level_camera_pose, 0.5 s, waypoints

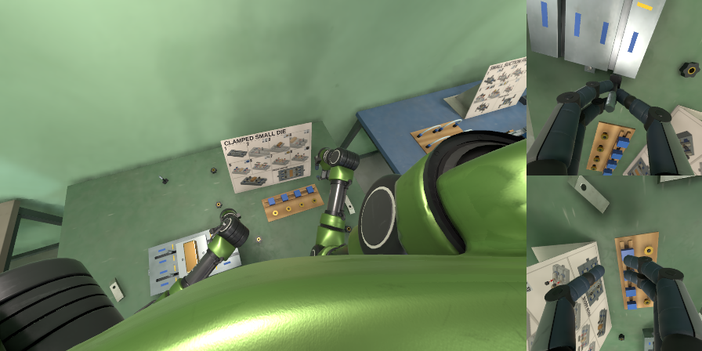R 259 786 397, 0 100 0, 25 0 -97, 26, tips 0 -22 145, 12 21 147, -12 21 146. L -126 838 155, 0 100 -2, -46 2 89, 0, tips 0 8 145, 12 -10 147, -12 -3 144. Base. Camera 939, 0 90 43, 100 0 0
R565697349500600500525500403026t500500500i500500500m500500500 L469710289500600498454502589000t500500500i500500500m500500500 B500500500

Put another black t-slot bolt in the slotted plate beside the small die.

Rt500499501i500501500 L474720287501600498462503593000t500494498i500510496m500501500
